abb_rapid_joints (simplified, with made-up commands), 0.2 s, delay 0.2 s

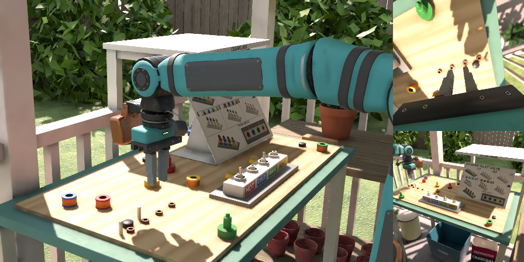R joints -19 -10 108 0 81 -1, 531 159 119, 0 -1 -100, -34 94 -1, 23. Base. Camera -384 609 517, 83 -49 -27, -51 -86 2
MoveAbsJ [-18.8,-9.6,108.4,-0.4,81.2,-1.1], v10, fine, tool0;
g_MoveTo 23.4;
Set_base [0.0,0.0,0.0];

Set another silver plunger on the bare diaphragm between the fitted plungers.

MoveAbsJ [-28.4,-7.1,109.2,0.1,77.8,8.4], v300, fine, tool0;
Set_base [0.0,0.1,0.0];
